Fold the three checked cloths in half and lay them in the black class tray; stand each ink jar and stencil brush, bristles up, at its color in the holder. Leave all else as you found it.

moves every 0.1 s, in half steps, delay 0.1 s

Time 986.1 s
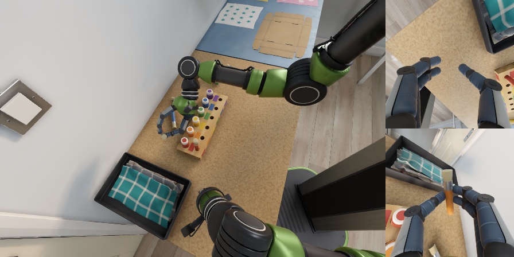C559 R465637330428531438436435542011t500485645i512513646m488512647e577604342 L503640264500600500449500586034t500526645i512475647m488476646e594605229

R555482503463530497500
R559486502463530497500
R561492500461528497500
R563498500461528495500
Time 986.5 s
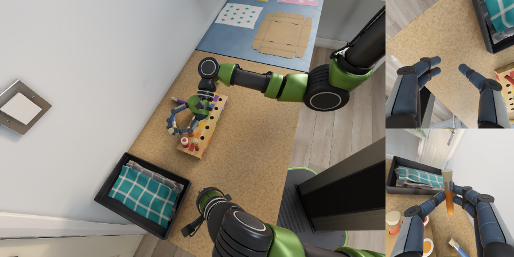C559 R473634331419522446444447563011t500485645i512513646m488512647e588606339 L503640264500600500449500586034t500526645i512475647m488476646e594605229

R564504497461526495500
R564508499461528495500
R563508502461528495500
R556506509461528497500
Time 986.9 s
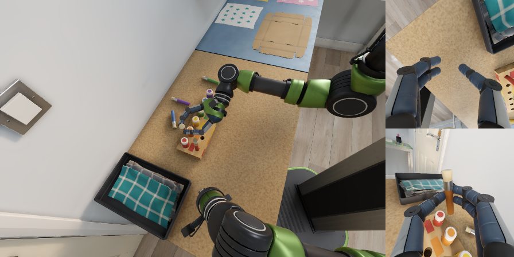C559 R485634331410512458456468584011t500485645i512513646m488512647e605606331 L503640264500600500449500586034t500526645i512475647m488476646e594605229

R546506514462528501500
R543522518464530503500
R543544520466530505500
R540560515474524502500
